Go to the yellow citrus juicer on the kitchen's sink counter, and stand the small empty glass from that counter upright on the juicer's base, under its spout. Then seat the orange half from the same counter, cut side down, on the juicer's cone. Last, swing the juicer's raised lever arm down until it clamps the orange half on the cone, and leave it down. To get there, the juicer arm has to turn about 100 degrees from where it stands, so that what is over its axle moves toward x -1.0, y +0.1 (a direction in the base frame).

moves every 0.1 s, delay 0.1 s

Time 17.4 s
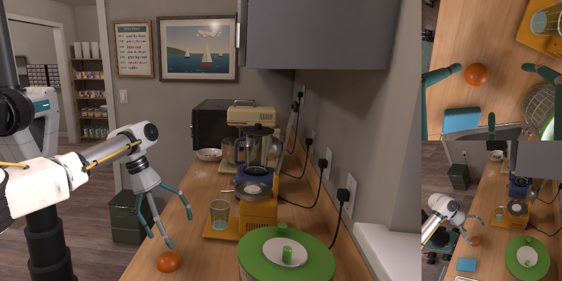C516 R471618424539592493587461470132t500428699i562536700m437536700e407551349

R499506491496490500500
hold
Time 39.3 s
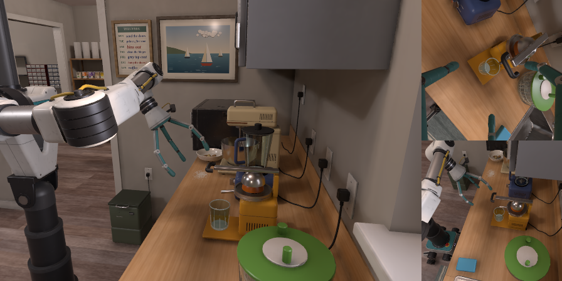C516 R481578469557581491526471408144t500422700i568539700m433539700e438526388

hold
hold
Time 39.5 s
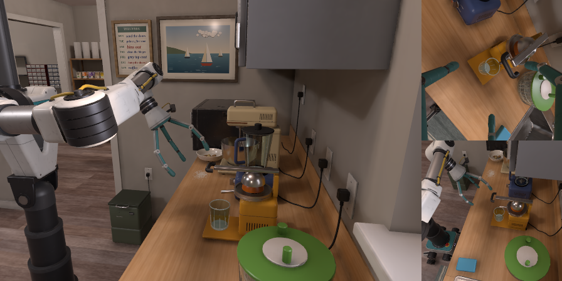C516 R481578469557581491526471408144t500422700i568539700m433539700e438526388

hold
hold
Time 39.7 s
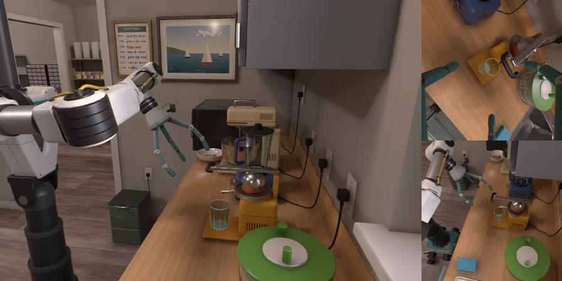C516 R481578469557581491526471408144t500422700i568539700m433539700e438526388

done
